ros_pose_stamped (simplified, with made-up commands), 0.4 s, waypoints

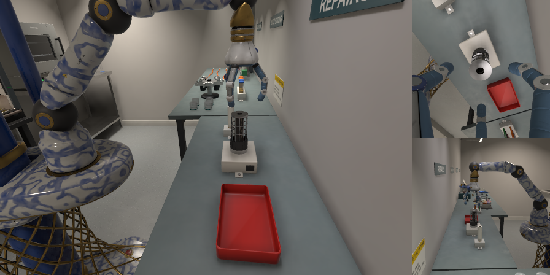R 608 -61 225, 0 -1 -100, 33 -94 0, 99, tips 0 -58 147, 50 29 147, -50 29 147. Camera 436 -636 388, 10 89 -44, 99 -14 -5
pose: {position: {x: 0.6083, y: -0.0609, z: 0.2253}, orientation: {x: 0.986, y: 0.168, z: -0.003, w: 0.003}}
gripper: {position: 0.0994}
thumb: {thumb_x: 0.0000, thumb_y: -0.0579, thumb_z: 0.1465}
index: {index_x: 0.0497, index_y: 0.0287, index_z: 0.1467}
middle: {middle_x: -0.0498, middle_y: 0.0291, middle_z: 0.1467}

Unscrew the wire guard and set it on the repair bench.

pose: {position: {x: 0.6088, y: -0.0579, z: 0.2063}, orientation: {x: 0.993, y: -0.120, z: -0.001, w: 0.005}}
gripper: {position: 0.0715}
thumb: {thumb_x: 0.0000, thumb_y: -0.0449, thumb_z: 0.1465}
index: {index_x: 0.0360, index_y: 0.0205, index_z: 0.1467}
middle: {middle_x: -0.0361, middle_y: 0.0206, middle_z: 0.1467}
